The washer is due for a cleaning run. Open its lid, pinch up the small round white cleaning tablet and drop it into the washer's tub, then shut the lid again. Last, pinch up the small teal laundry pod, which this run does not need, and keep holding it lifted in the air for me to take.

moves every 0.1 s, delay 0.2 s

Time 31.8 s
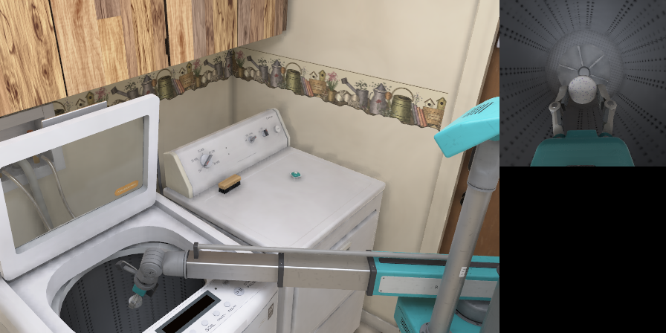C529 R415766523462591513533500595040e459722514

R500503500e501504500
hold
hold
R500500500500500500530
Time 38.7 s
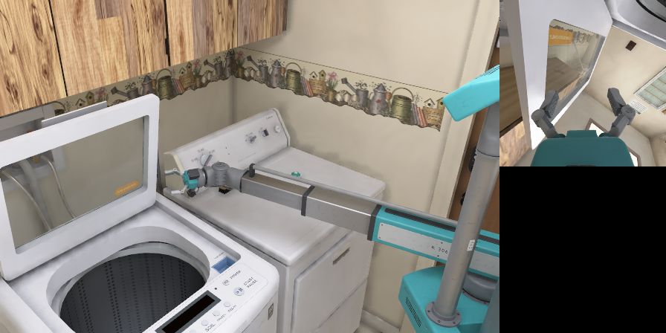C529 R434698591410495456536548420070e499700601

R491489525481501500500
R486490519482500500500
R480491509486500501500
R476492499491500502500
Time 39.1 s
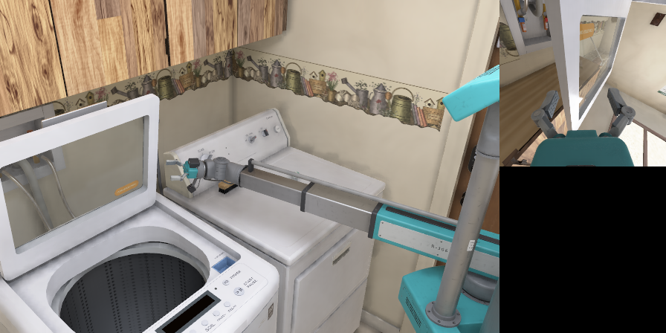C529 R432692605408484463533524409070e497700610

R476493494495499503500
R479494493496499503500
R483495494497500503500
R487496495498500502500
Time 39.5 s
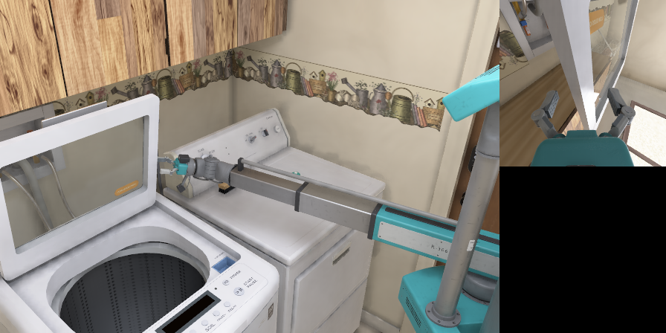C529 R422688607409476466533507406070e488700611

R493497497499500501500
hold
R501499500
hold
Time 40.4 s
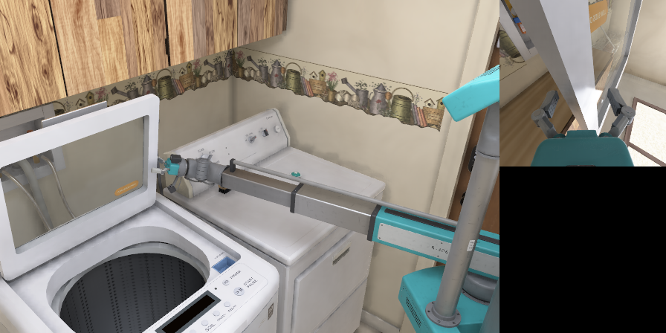C529 R416687605410472467533504406070e482700609

R520501477515500505500
R524499472517500506500
R526497471518500507500
R528497471517500509500
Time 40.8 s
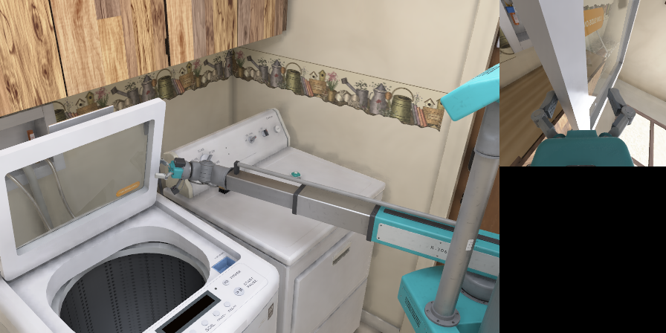C529 R421688600411474464531521407070e487700604

R531496470517499510500
R535496468517499510500
R537495467516501510496
R537494468513502510500
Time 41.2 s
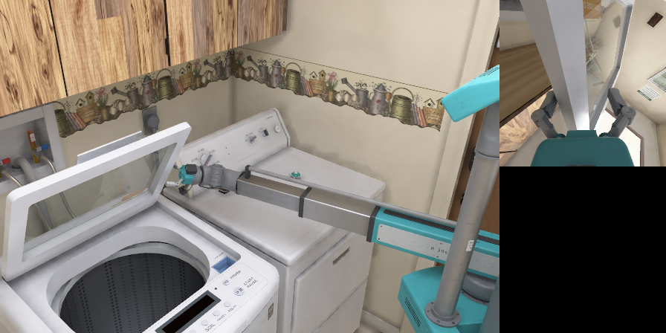C529 R433687589414473457527547416070e497700597

R537492468510502510492
R537494469510502509500
R537497470511502507491
R537502472514503505500
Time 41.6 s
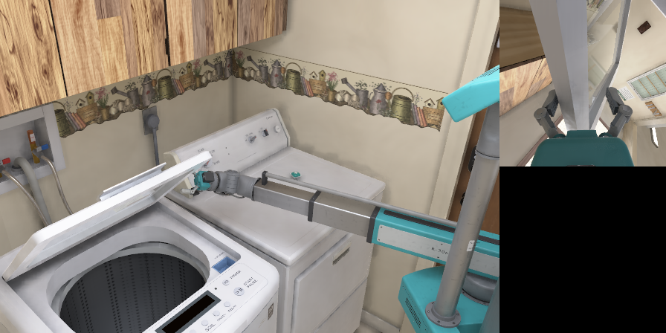C529 R449685576417469454517565426064e511700586

R536508473517504503487
R533512475518504501500
R530516478518504499494
R524519483517503497500
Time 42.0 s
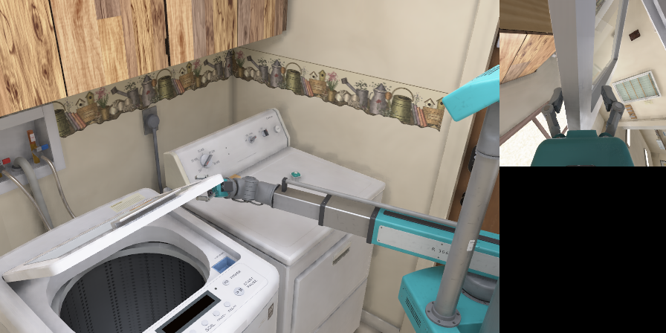C529 R465686564417471452508580440052e527700576

R520523486517502495500
R515526488517501492500
R513527489517500491500
R512527491516500490500
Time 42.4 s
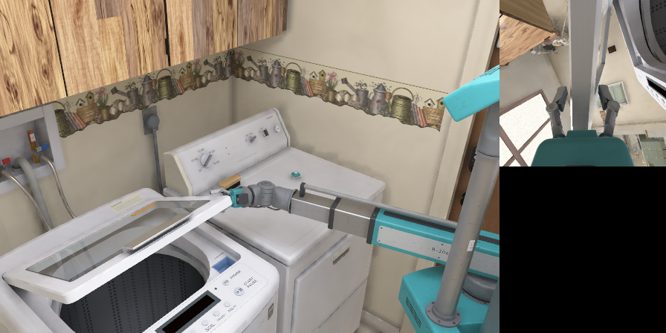C529 R476694556414487450508592462046e540700569

R511528493515499490500
R509529494515499489500
R509529495515499488500
R508529496514498488500
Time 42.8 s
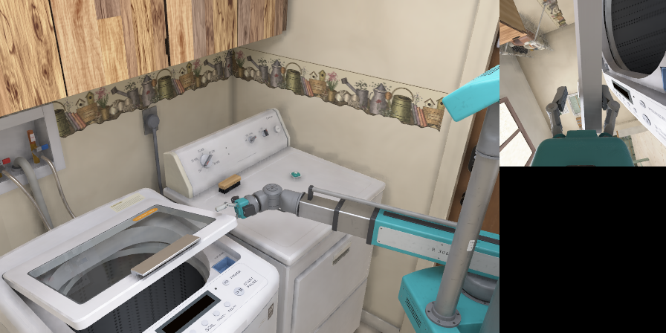C529 R482706552414512450521597486046e546700565

R507529497514497487500
R507527498513497488500
R506523499512498489500
R504518500509498492500
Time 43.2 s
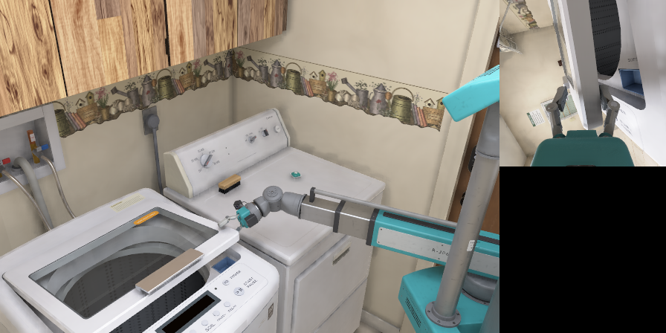C529 R485718550420537453538592508046e546700562

R504513501507498494500
R505507503504499496500
R506502505
R508500508
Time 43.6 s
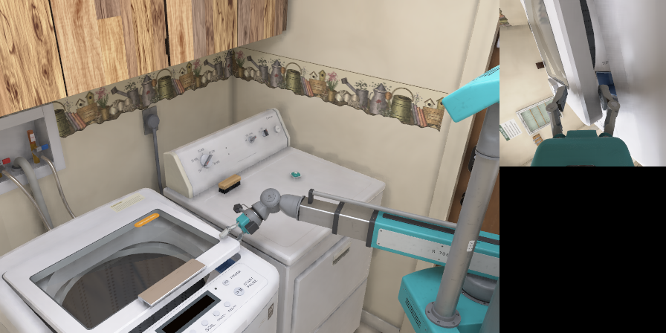C529 R486726550426551457547586522046e545700560

R510500511
R512500514
R512500514
R507500509
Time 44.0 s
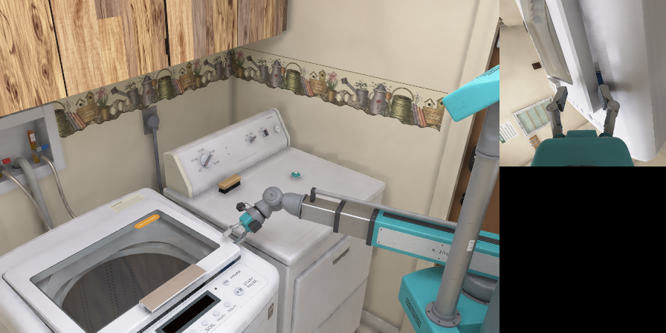C529 R490727553427554458549584524046e547700563

hold
R500500500
hold
hold
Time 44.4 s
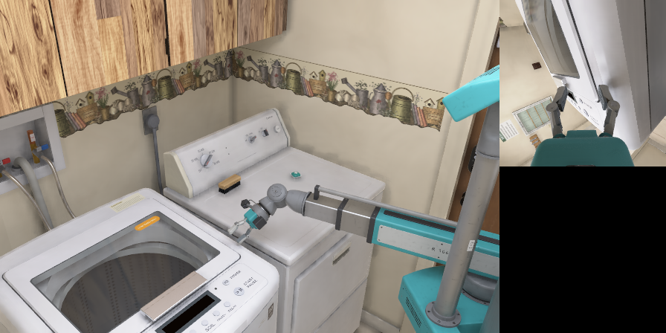C529 R493727557427554458549584524046e550700566

hold
R506500512503503502500
R512499526507506504500
R517498537509508505500
R520498543511509505500
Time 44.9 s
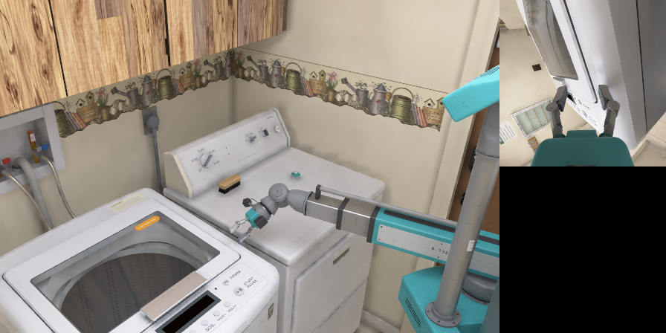C529 R495727561425554462548584525046e552700567

R522499546513510505500
R522499546514511504524
R522500547514511502500
R522500547514511501500
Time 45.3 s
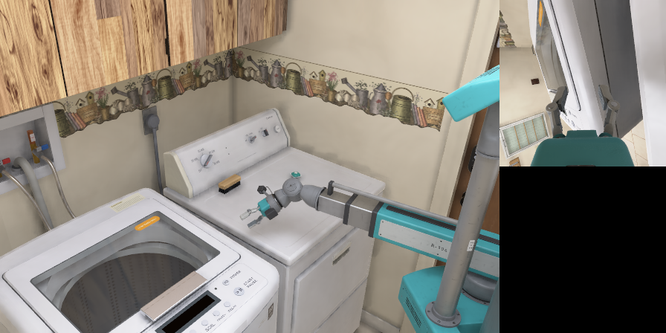C529 R503726580417553482545583533046e563700574

R522500547514511500500
R522500547514511499500
R522501548514512497500
R523502547514512496500
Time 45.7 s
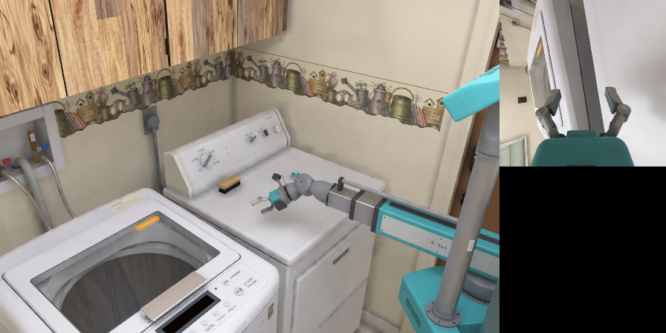C529 R512726600415553506550576542067e572700581

R523502546513511495500
R523502547513511494500
R522503547512511492500
R522503548511511491500
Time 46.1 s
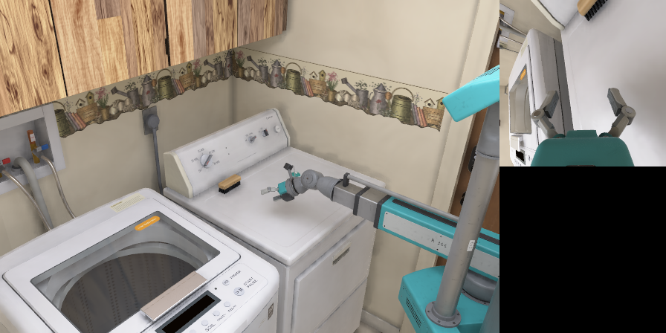C529 R522727621422554530562563547070e578700588

R523503548511511490500
R523503547510511490500
R523504546508510489500
R523505547507510488500
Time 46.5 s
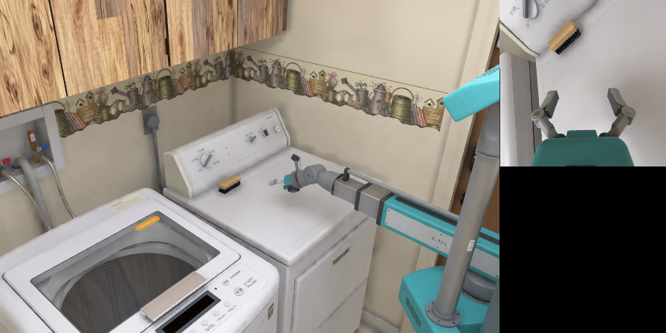C529 R532728642435557551576546545070e580700598

R523505547506510487500
R523505546505510487500
R523506546503510486500
R523506546502510486500
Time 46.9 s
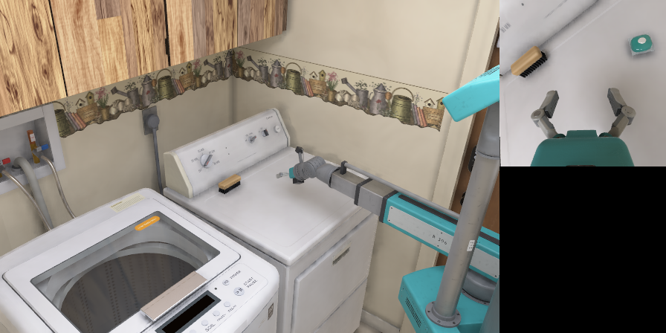C529 R542730662454561565589527538070e580700610

R521506544501509487500
R520505540500508488500
R516504532499507490500
R512503524499505493500
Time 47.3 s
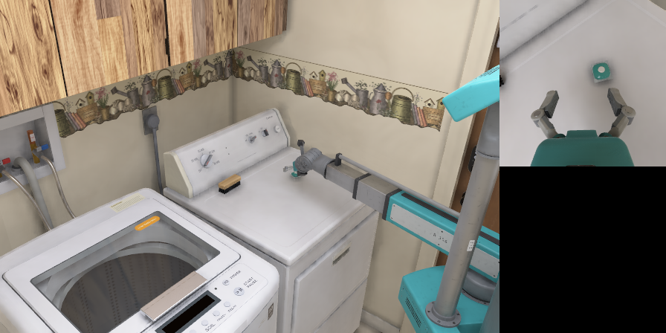C529 R551732682475566571596508526070e578700625

R507502513499503496500
hold
hold
hold
